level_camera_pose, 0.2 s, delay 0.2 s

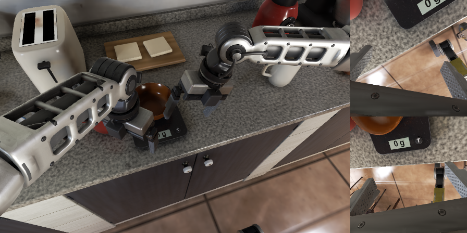R 47 443 308, -33 94 -10, 89 34 30, 110. L -93 465 244, 0 100 1, 90 0 -44, 110. Camera 593, 2 83 55, 100 -3 0
R512611327467594490589534530110 L477616311500600501590500456110

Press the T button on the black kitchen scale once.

R513609326468594489589534530110 L477614309500600500590500456110
